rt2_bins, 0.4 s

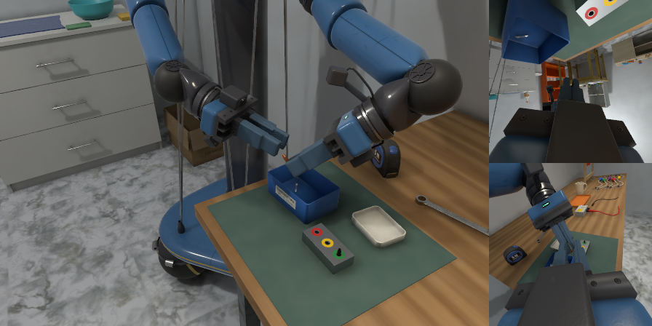R 471 303 158, 22 94 -27, 98 -22 4, 16. L 477 341 124, 20 -76 -62, 96 4 26, 5. Camera 960 456 477, -75 -32 -57, -37 93 -4

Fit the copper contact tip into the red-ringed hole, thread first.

0 129 136 119 128 128 128 212 128 128 128 128 128 128 254
